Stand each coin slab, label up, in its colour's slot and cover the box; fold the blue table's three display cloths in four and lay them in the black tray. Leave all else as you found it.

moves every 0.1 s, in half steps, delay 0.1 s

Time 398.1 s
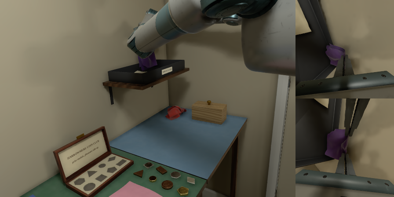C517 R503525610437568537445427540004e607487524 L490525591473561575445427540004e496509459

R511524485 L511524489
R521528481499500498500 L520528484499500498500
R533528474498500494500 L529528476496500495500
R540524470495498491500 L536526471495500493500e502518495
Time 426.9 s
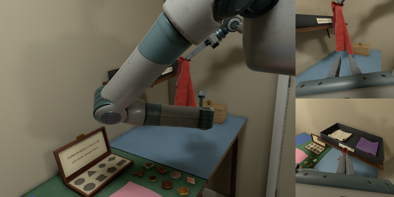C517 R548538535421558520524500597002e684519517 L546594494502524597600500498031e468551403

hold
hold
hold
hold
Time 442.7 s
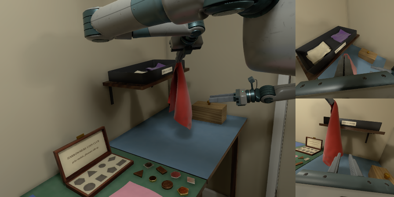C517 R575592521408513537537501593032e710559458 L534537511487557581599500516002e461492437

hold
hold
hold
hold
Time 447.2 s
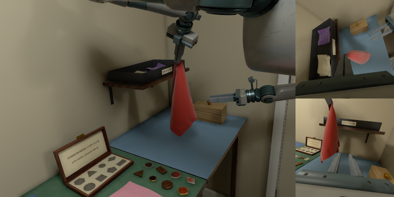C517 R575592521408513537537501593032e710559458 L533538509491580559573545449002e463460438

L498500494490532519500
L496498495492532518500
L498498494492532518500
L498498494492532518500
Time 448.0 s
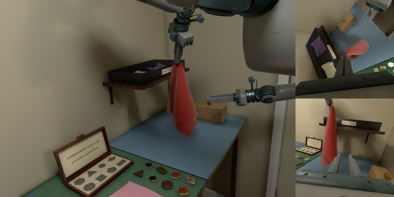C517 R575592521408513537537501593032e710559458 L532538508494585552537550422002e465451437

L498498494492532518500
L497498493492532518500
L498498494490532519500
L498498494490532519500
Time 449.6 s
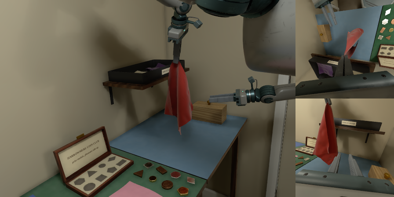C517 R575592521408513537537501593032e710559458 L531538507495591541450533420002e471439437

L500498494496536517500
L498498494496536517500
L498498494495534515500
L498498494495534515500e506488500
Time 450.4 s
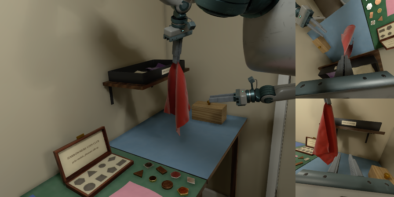C517 R575592521408513537537501593032e710559458 L531538506495592538417517448002e473436437

L498498494496528512500
L499498496497522510500
L499498496498514507500
hold
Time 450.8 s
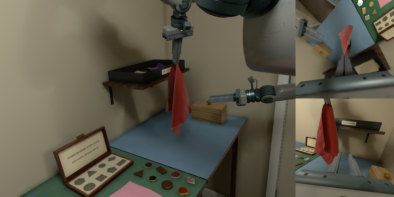C517 R575592521408513537537501593032e710559458 L530538506494593537408509463002e474435437

hold
hold
hold
hold
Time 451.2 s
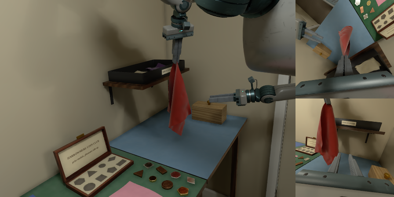C517 R575592521408513537537501593032e710559458 L530538506494593537406507466002e474434437

hold
hold
hold
hold
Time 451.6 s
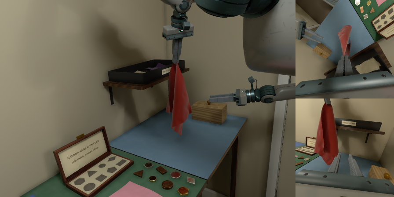C517 R575592521408513537537501593032e710559458 L530538506494593537406507466002e474434437

hold
hold
hold
hold
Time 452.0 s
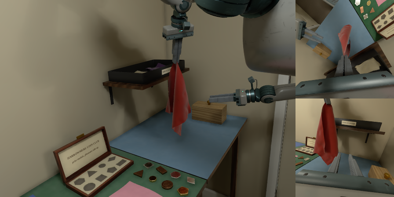C517 R575592521408513537537501593032e710559458 L530538506494593537406507466002e474434437

hold
hold
hold
hold
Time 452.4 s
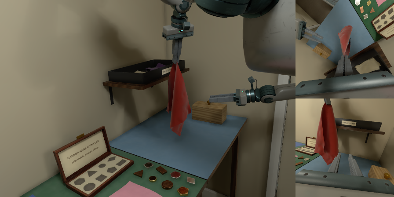C517 R575592521408513537537501593032e710559458 L530538506494593537406507466002e474434437

hold
hold
hold
hold
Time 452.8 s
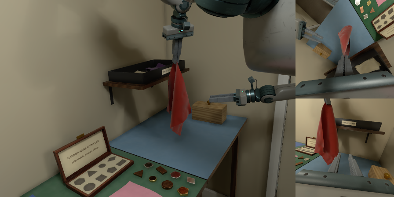C517 R575592521408513537537501593032e710559458 L530538506494593537406507466002e474434437

hold
hold
hold
hold
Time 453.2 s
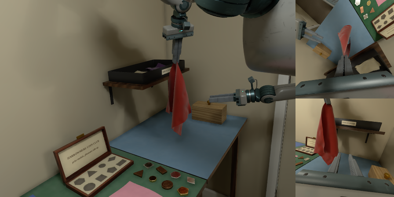C517 R575592521408513537537501593032e710559458 L530538506494593537406507466002e474434437

hold
hold
hold
hold
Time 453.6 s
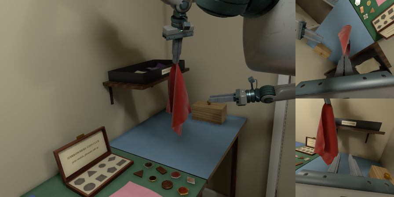C517 R575592521408513537537501593032e710559458 L530538506494593537406507466002e474434437

hold
hold
hold
hold
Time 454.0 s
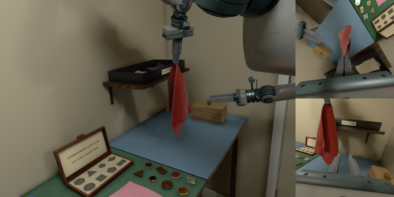C517 R575592521408513537537501593032e710559458 L530538506494593537406507466002e474434437

hold
hold
R495500493500496500500
R491502488501490502500
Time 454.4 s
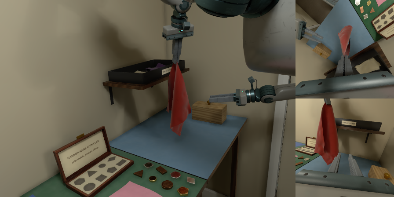C517 R575592521408513537537501593032e710559458 L530538506494593537406507466002e474434437

R485506482501482502500
R480510476501476504500
R478512472501472504500
R478514470501472504500
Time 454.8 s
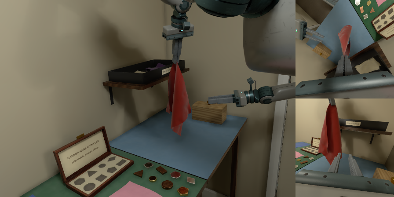C517 R572593518404512527527501596032e709557464 L530538506494593537406507466002e474434437

R480512471501470504500
R478512470501470504500
R478512472501470502500
R480512471501470502500
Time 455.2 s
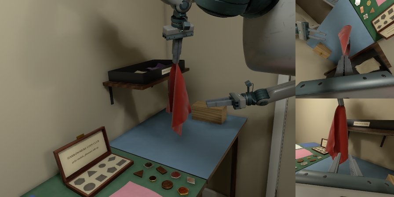C517 R569596514401509510510500599032e706553474 L530538506494593537406507466002e474434437

R478510472501472502500
R478512472501472504500
R475510473500474504500
R474508476499476503500
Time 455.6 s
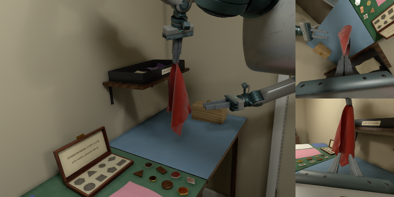C517 R565598510400507494494500600032e701551482 L530538506494593537406507466002e474434437

R471506479499478503500
R469506480501478502500
R468506482501480502500
R467504481501480502500
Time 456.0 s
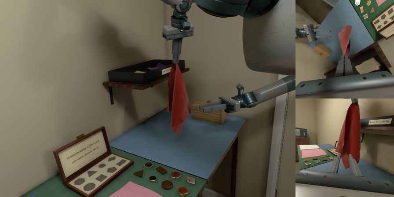C517 R560600506402505480480500598032e693552488 L530538506494593537406507465002e474434437

R466504483501482502500
R468504482501482502500
R473504485498484501500
R479502489500488500500
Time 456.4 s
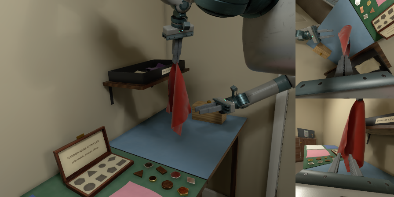C517 R554601504405503470470500595032e685553493 L530538506494593537406507466002e475434437

R486500492500492500500
hold
hold
hold
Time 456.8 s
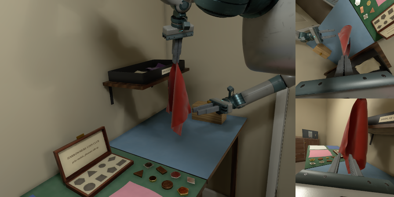C517 R552601503406503465465500594032e680553495 L530538506494593537406507466002e475434437

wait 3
R489498494
R479500491
R469502486
R465504486500500500497
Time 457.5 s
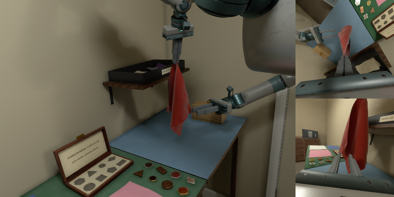C517 R551601503406503466466500594032e679553495 L530538506494593537406507466002e475434437

R461504483
R461502483
R468500484
R479498489
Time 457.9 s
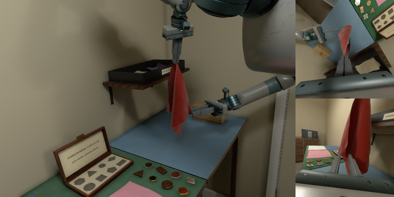C517 R545602501406503465465500594029e675556495 L530538506494593537406507465002e475434437

R488498492
hold
hold
hold
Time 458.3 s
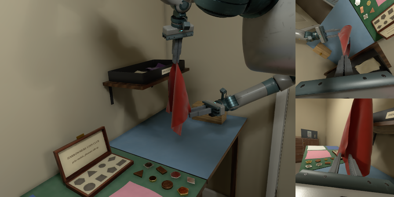C517 R542602500406503465465500594029e673556495 L530538506494593537406507466002e475434437

R500498494500500500491
R499498492500500500484
hold
hold
hold
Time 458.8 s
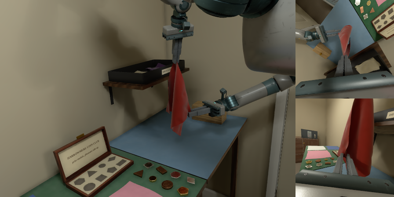C517 R542602499406503465465500594013e673556494 L530538506494593537406507466002e475434437

R501498497500500500493
R501498497500500500493
R501498497500500500495
hold
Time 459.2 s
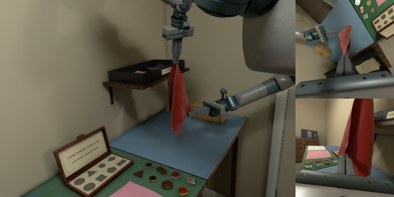C517 R542602499406503465465500594003e673556494 L530538506494593537406507466002e475434437

hold
hold
hold
hold
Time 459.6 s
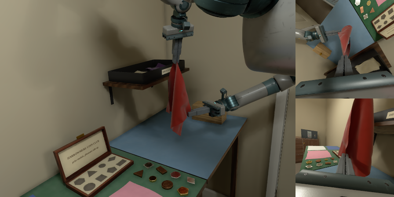C517 R542602499406503465465500594002e673556494 L530538506494593537406507466002e475434437

hold
R499498496
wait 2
R499498498502502499500
R501494502504504500500 L499498496501496497500
R503488507509510501500 L498498494502492495500
R505480513515516501500 L497498493503484492500
R507474519519524499500 L497498493503478490500e495502498
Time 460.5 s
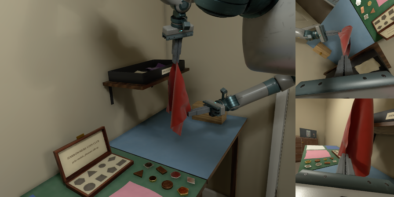C517 R542602499405504468468498595002e674556494 L530538506494593537407509464002e474434436

R509468522522526500500 L497498493503476490500
R509468524522528500500 L495500491503474490500
R507468525522528500500 L495500491503474490500
R508468527522528500500 L495500491502474489500
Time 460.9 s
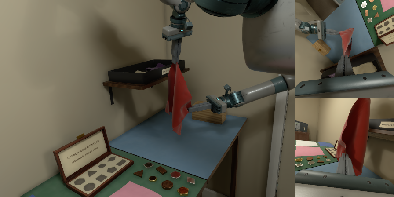C517 R543597503402507482481487597002e682556490 L530538505494592538414514452002e473435436

R507468525522528500500 L495500491502474489500
R509468524522530500500 L495500491504474488500
R511468524524530501500 L495500491505474490500
R511466524524528501500 L496498491505474490500
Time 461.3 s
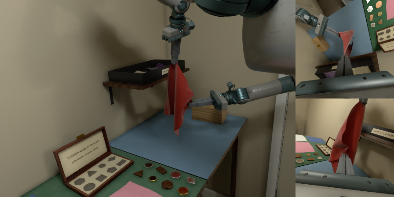C517 R545592508400509499497475597002e688558484 L529538504495592538423521439002e471436435

R512466525524528501500 L496498491503472490500
R510466526522528500500 L495500493502472489500
R512466525522530500500 L495500493502474489500
R512466525522530500500 L493500494504474488500
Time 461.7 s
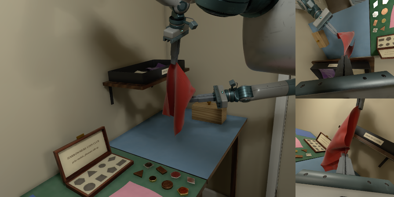C517 R547587513402508517513462591002e692563475 L528538503494592539435526428002e470437434

R512464525523530500500 L495500491505474490500
R511464524524528501500 L495502491503474490500e495506498
R513464523524528501500 L496502491503474490500e495506498
R514464525522528502500 L497502493502474489500e495508498
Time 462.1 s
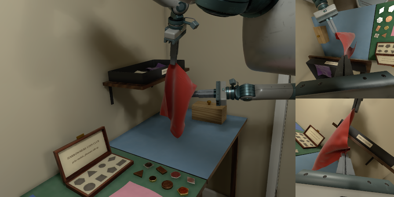C517 R549581517406505534527450582002e691569464 L527539503494592540449531420002e468439433

R515466527522530500500 L497502493504474488500
R514466525522528500500 L495504493504474488500
R511472524522524496500 L492506490502472489500
R508474521520516490500 L491508488502470489500
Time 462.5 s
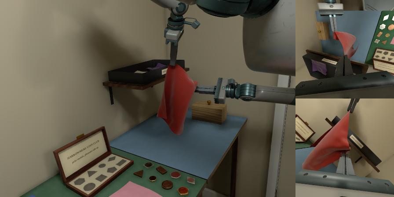C517 R551575522413499549540440570002e687575452 L527540502494591540464536414002e467440433

R505480519520508484500 L492512486502468489500
R505484518517500478500 L492518486501468487500
R504488516515498477500 L492522486501468487500
R504488516514496475500 L490524485501468487500
